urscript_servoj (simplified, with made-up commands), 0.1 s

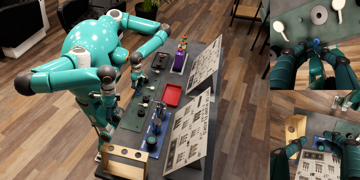R joints 99 121 -78 126 -67 94 102, 269 -434 1092, 0 0 -100, -26 97 0, 36, tips 0 -27 145, 12 26 147, -12 26 147. L joints 88 28 -84 125 -105 86 3, 262 -1 876, 6 3 -100, -38 -93 -5, 0, tips 0 9 145, 12 -9 148, -12 -6 146. Torso joints 483. Base. Camera 572 -1028 1866, -22 69 -69, 95 31 0
right: servoj([1.7283, 2.1106, -1.3619, 2.1914, -1.1720, 1.6361, 1.7741])
right: rq_move(182)
right: set_thumb([0.000, -0.027, 0.145])
right: set_index([0.012, 0.026, 0.147])
right: set_middle([-0.012, 0.026, 0.147])
left: servoj([1.5302, 0.4942, -1.4618, 2.1802, -1.8348, 1.5078, 0.0518])
left: rq_move(255)
left: set_thumb([0.000, 0.009, 0.145])
left: set_index([0.012, -0.009, 0.148])
left: set_middle([-0.012, -0.006, 0.146])
set_torso([0.483])
set_base([0.000, 0.000, 0.0000])

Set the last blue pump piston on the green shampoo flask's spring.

right: servoj([1.7286, 2.1096, -1.3615, 2.1921, -1.1719, 1.6366, 1.7760])
right: set_index([0.012, 0.026, 0.146])
left: servoj([1.5668, 0.5676, -1.4028, 2.2348, -1.7561, 1.5317, 0.0329])
left: set_thumb([0.000, 0.005, 0.144])
left: set_index([0.012, -0.004, 0.145])
